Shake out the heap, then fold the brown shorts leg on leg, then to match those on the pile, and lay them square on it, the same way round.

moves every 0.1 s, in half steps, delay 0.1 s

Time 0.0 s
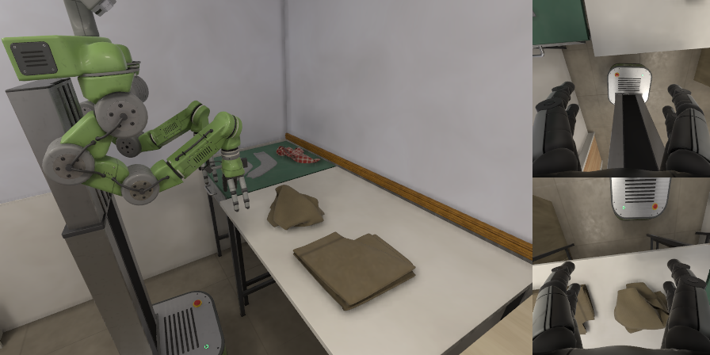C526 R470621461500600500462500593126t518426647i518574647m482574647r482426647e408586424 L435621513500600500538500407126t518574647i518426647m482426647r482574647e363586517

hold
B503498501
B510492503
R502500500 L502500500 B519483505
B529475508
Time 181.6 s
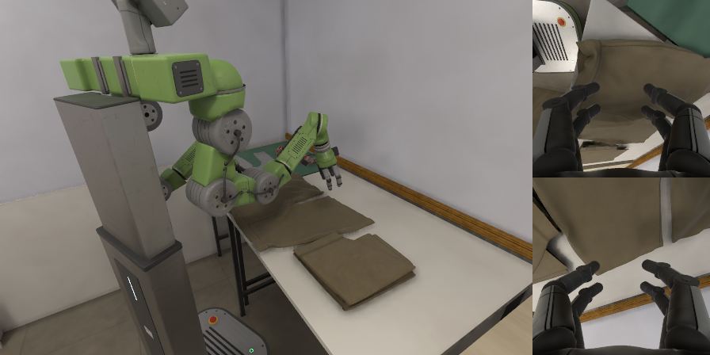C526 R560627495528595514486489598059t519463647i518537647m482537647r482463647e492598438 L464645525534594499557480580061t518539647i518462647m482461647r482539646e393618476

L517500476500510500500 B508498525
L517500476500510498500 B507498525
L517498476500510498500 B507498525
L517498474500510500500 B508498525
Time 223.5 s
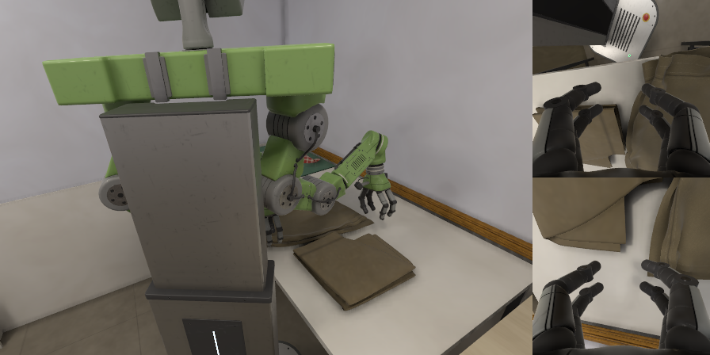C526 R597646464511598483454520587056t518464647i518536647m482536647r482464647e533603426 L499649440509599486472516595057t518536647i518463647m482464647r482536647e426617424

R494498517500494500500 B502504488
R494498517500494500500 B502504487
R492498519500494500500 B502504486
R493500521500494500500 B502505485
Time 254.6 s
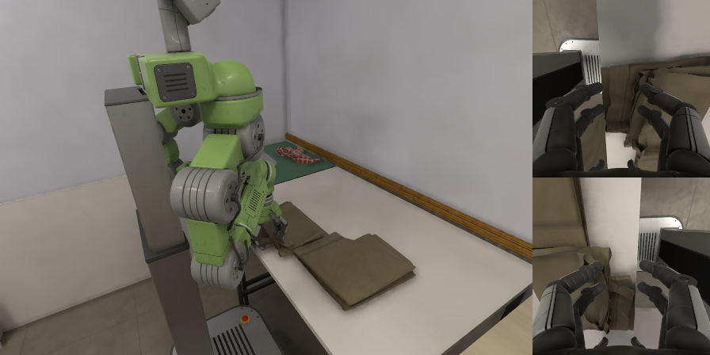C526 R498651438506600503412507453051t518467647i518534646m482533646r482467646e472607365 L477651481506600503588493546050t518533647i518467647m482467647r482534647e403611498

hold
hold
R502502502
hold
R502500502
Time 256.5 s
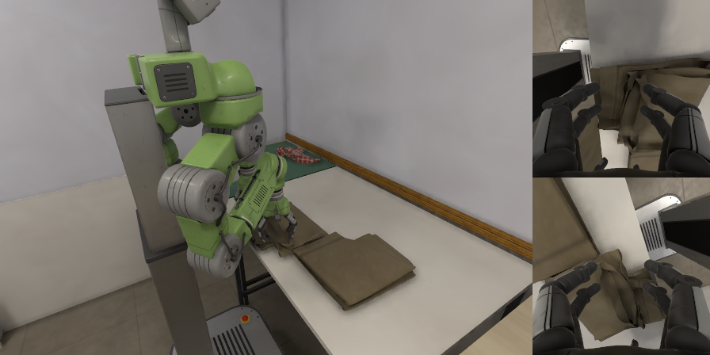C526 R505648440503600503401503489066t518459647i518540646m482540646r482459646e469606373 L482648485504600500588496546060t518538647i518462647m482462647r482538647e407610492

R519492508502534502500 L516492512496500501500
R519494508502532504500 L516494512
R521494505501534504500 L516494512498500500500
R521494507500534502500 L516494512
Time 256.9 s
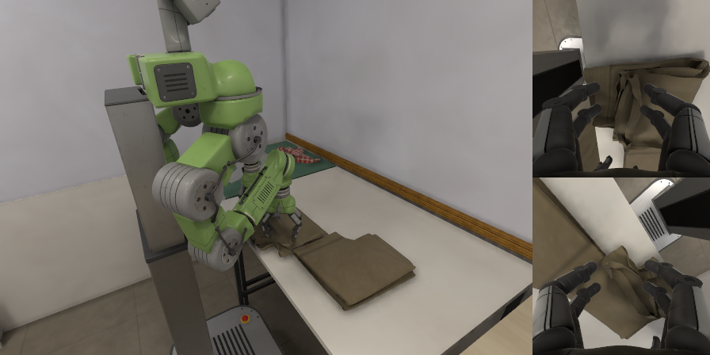C526 R510646442500600503402500518066t518459647i518541646m482540646r482459646e468605378 L486646488504600498589498546060t518538647i518462647m482462647r482538647e410609489

R521494509501534504500 L516494512498498500500
R521496509502536504500 L517496510498500500500
R521496507502536504500 L518496512498500502500
R521498507501536504500 L518498512496500502500
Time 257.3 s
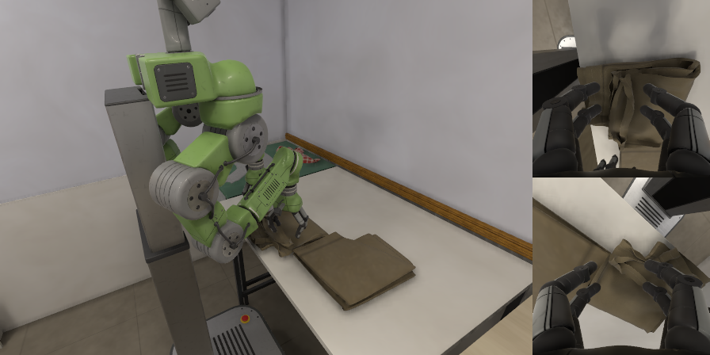C526 R514645444498600504410497544066t518459647i518541646m482540646r482459646e469604383 L489645490503600496588499547060t518538647i518462647m482462647r482538647e415608487

R521500509498536502500 L518498512
R524500511498536502500 L518500512498500500500
R524498511497536504500e517506526 L518500512498500502500
R522498511497538504500 L518498512
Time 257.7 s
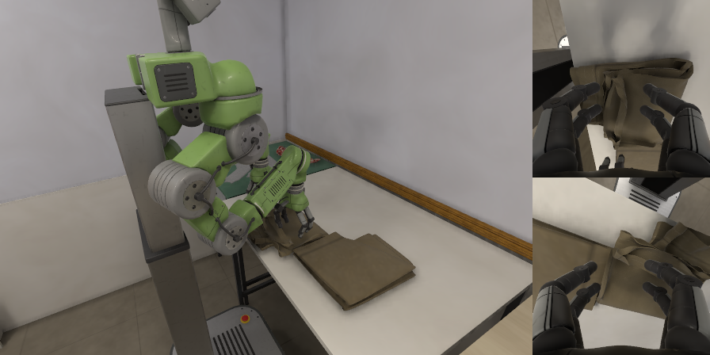C526 R519645446496600504426495567066t518459647i518541646m482540646r482459646e471602388 L493645493502600494588501547060t518538647i518462647m482462647r482538647e420607487

R522500511497538504500 L520498512
R524500513499536504500 L520500512498500502500
R524498513499536504500e519496524 L520498514
R522498513497538504500e521502523 L518500512498500502500
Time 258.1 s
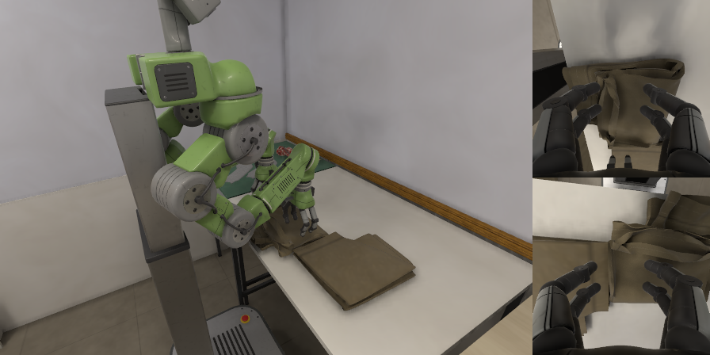C526 R524645449493600503448494585066t518459647i518541646m482540646r482459646e475602393 L498645495500600493588504547060t518538647i518462647m482462647r482538647e425606487

R520500514496538502500e521498521 L518500512
R522500513496538502500e519498520 L518500512498500502500
R520498514499536504500e521502519 L519498510
R520500514499536504500e518502518 L519498510498500500500
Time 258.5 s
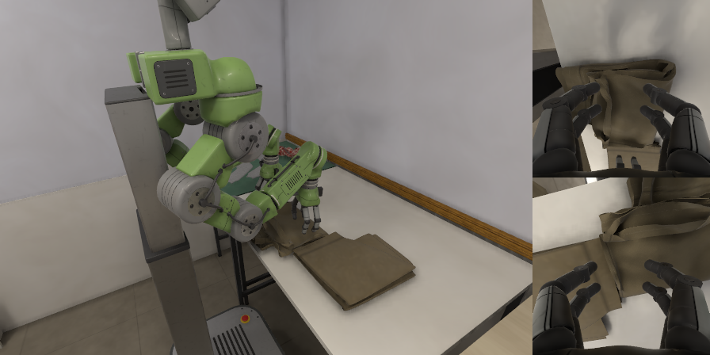C526 R529645451491600502472496596066t518459647i518541646m482540646r482459646e480601398 L501645498498600492588506546060t518538647i518462647m482462647r482538647e431605487

R520500512497538504500e518498516 L520498512498500502500
R518498512496538502500e518500516 L520498512
R515500510496536502500 L517500510
R515500510496534502500 L515500508498500500500
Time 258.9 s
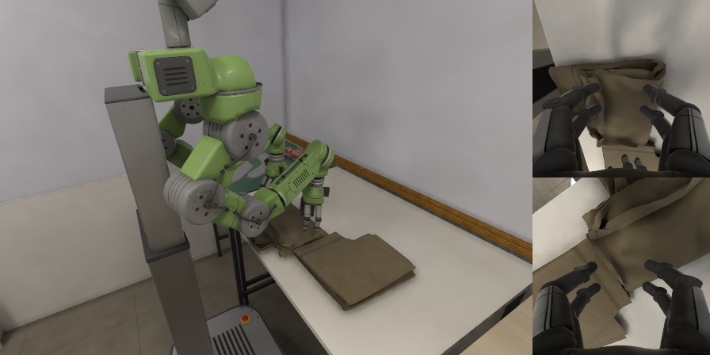C526 R533645455489599503504498600066t518459647i518541646m482540646r482459646e485601403 L506645501496599490588508546060t518538647i518462647m482462647r482538647e436604489

R515500510494534501500 L517498508498500502500
R513502510494536501500e516500514 L517500508498500502500
R511502511494534501500e516506514 L517502508e521492505
R511504511494534503500 L517502508500500502500
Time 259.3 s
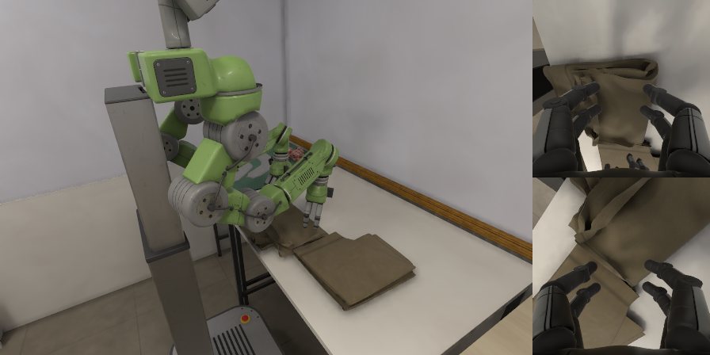C526 R537646457487599501530502595066t518459647i518541646m482540646r482459646e488600406 L510645503495599489588510546060t518538647i518462647m482462647r482538647e441603490

R513504510494534503500 L515502508500500502500
R513504510494534501500 L515506506498500502500
R511504511494532501500 L515506506
R509506509494532501500 L515506506
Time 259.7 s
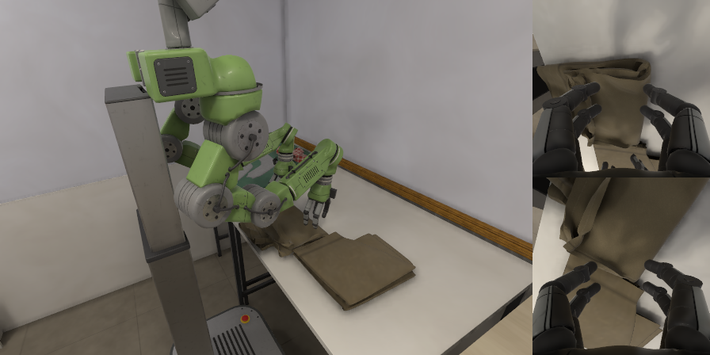C526 R540647460486599500554508584066t518459647i518541646m482540646r482459646e492599409 L514646504492599488588512546060t518538647i518462647m482462647r482538647e446602491

R509506509494530501500e511504511 L515506506500500500500
R509506509496530501500e513508510 L513508506498500502500
R509506509496530501500e511504511 L513508506498500502500
R507508507494530501500e511502511 L515508506e517494506
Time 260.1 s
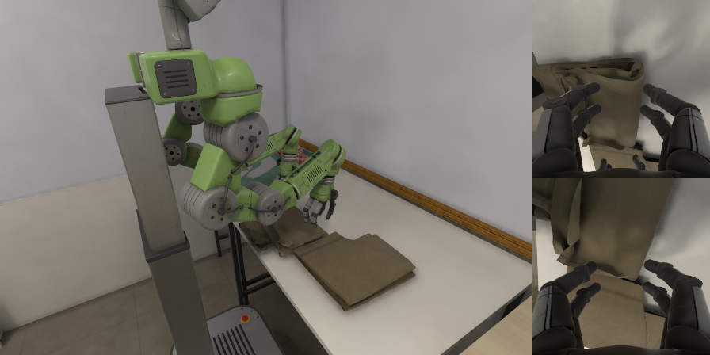C526 R542648462485599499572512569066t518459647i518541646m482540646r482459646e495599412 L518648506491599487588514546060t518538647i518462647m482462647r482538647e450602493

R507508507494528501500 L513508504500500502500e515492504
R507506509496528501500 L513508504e515494504
R507506507496526501500 L511506505500500500500e515496504
R502504504498516500500e504500503 L506504503e508496503
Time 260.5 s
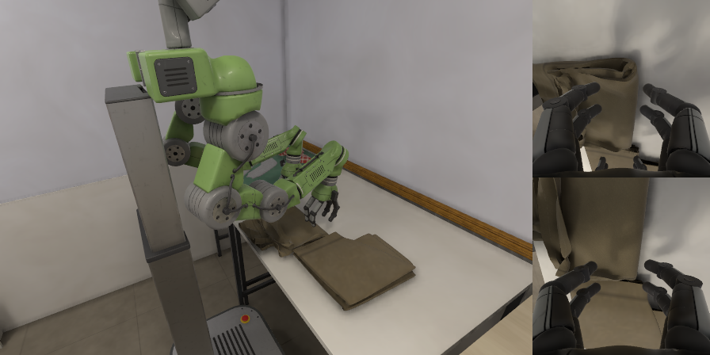C526 R544650464483599498585515551066t518459647i518541646m482540646r482459646e497598414 L521650507489599487588516546060t518538647i518462647m482462647r482538647e454601494

Le502502502
R498498498
L498498498500500500500
L498498498
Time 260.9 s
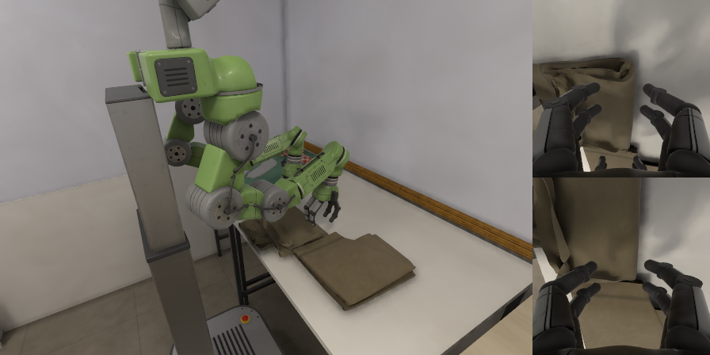C526 R545651464483599499587516547066t518459647i518541646m482540646r482459646e498599414 L522651508490599487588515546060t518538647i518462647m482462647r482538647e455601494

hold
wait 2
R498498498
R496498499 L496498499
hold
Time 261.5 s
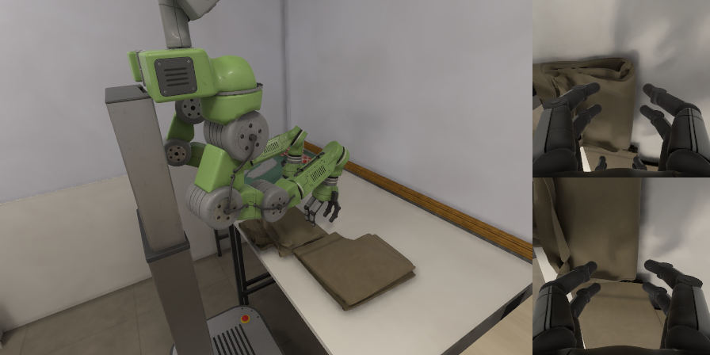C526 R545651464483599499587516547066t518459647i518541646m482540646r482459646e498598414 L522651508489599486588516546060t518538647i518462647m482462647r482538647e455601494

R498498498
hold
hold
R498506500 L498506500
R498512500 L498512498
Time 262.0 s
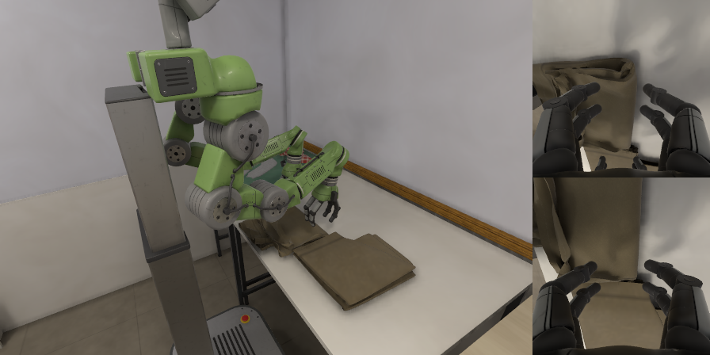C526 R544651464483599499587516547066t518459647i518541646m482540646r482459646e498598414 L521651507489599486588516546060t518538647i518462647m482462647r482538647e455601494

R498516498 L498516498
R500520498 L498518498
R500524498 L498524498
R498526498 L500526498
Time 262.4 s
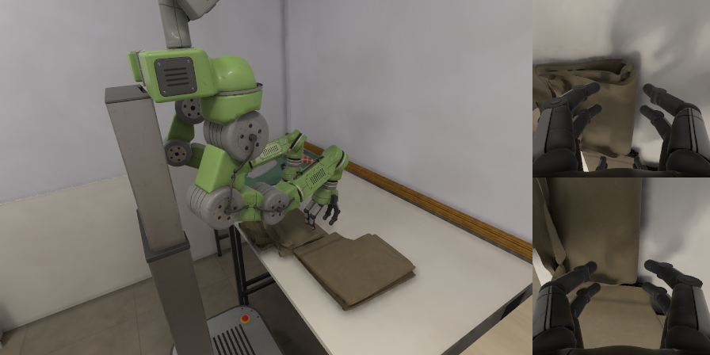C526 R544654464483599499587516547066t518459647i518541646m482540646r482459646e498600414 L521654507489598486588516546060t518538647i518462647m482462647r482538647e455603494

R498526500 L500526498
R498526500 L498526500
R498524498500500500500 L496524501
R496522499 L498522498
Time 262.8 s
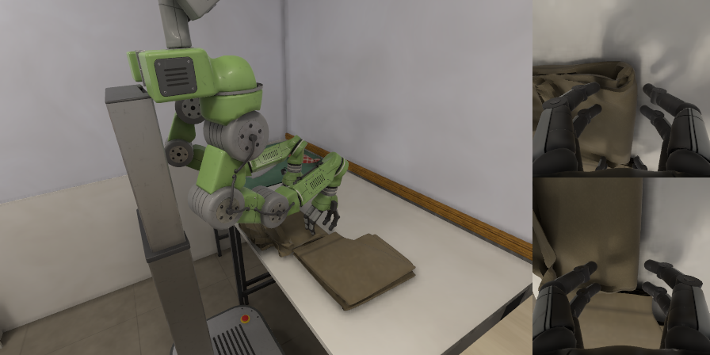C526 R544661464483598498587516547066t518459647i518541646m482540646r482459646e497603414 L521661507489598486588516546060t518538647i518462647m482462647r482538647e454606494

R498518500 L498518498
R498514500 L498512498
L498506498
hold
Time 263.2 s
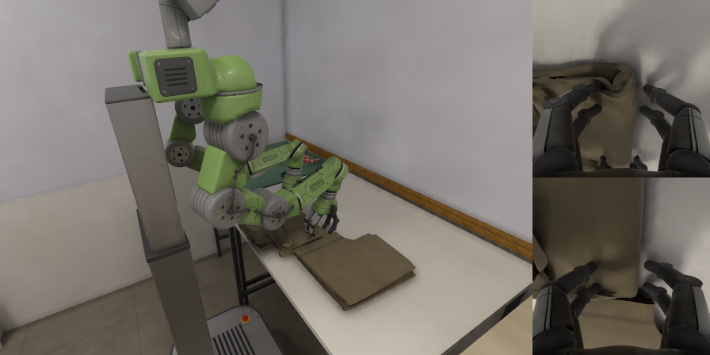C526 R544665464483598498587516547066t518459647i518541646m482540646r482459646e497605414 L521665507489598486588516546060t518538647i518462647m482462647r482538647e454608494

hold
hold
R498502498 L498502500
R498506498
R498506500
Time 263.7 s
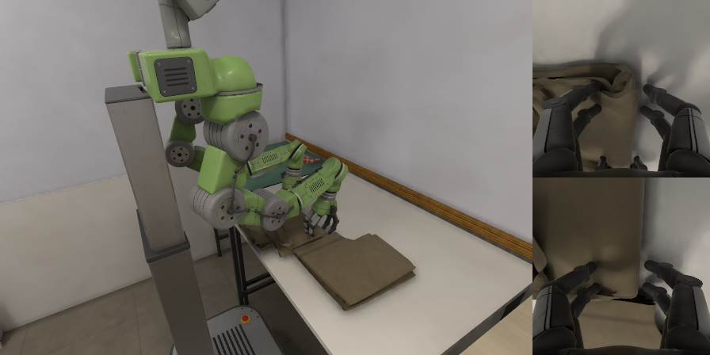C526 R544665464483598498587516547066t518459647i518541646m482540646r482459646e497605414 L521665507489598486588516546060t518538647i518462647m482462647r482538647e454609494

R498506500 L498502498
R496508499
Rm500502501 L500502498
hold
